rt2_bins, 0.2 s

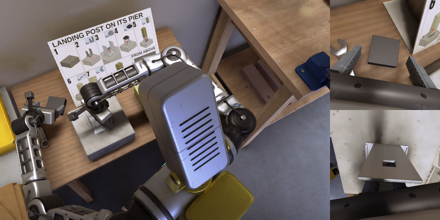R 442 29 864, 0 0 -100, 100 6 0, 20. L 636 133 829, 44 -55 -71, -78 -62 0, 89. Base. Camera -3 219 1914, 26 -35 -90, -69 -72 7

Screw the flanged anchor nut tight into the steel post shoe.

0 128 128 128 128 128 60 225 128 128 128 128 128 128 49 128 128 128
